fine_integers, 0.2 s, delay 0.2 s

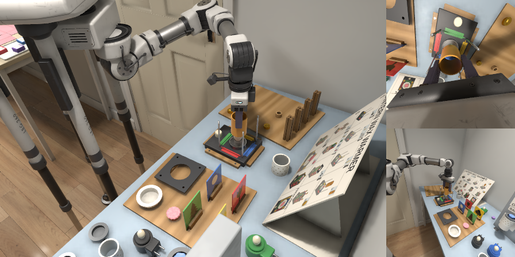R 648 -130 138, 0 0 -100, 2 100 0, 49. Base. Camera 647 -860 754, -15 73 -66, 99 13 -8
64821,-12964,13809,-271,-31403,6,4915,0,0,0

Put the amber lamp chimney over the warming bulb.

64698,-13127,11559,-288,-31407,46,3920,4,10,2
